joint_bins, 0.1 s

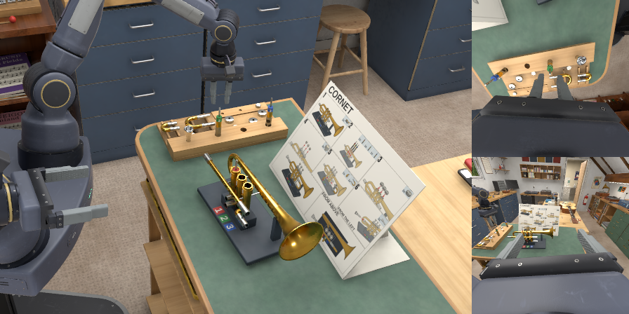R joints 39 -38 -16 137 65 72 59, 292 -263 399, 86 48 -15, 50 -86 13, 110. L joints 32 26 22 91 -33 64 -77, 467 370 166, 0 0 -100, -98 -19 0, 26. Torso joints 577. Base. Camera 541 -982 1130, -1 76 -65, 99 7 7

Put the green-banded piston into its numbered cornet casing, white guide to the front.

128 128 128 128 128 128 128 255 128 129 128 129 127 126 129 60 128 128 128 128
